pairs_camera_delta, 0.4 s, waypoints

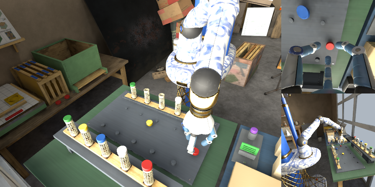R 186 169 606, 9 78 62, 49 51 -71, 43, tips 0 -29 147, 26 15 147, -25 14 146. Base. Camera 566, -9 -79 -60

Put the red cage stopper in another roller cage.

position x=+1 y=+6 z=-3 rotation rx=-0.8 ry=+0.2 rz=+0.0 grip=-1 index index_x=+0 index_y=+0 index_z=+0 middle middle_x=+0 middle_y=+0 middle_z=+0 | base forward=+0 left=+0 turn_left=+0.0
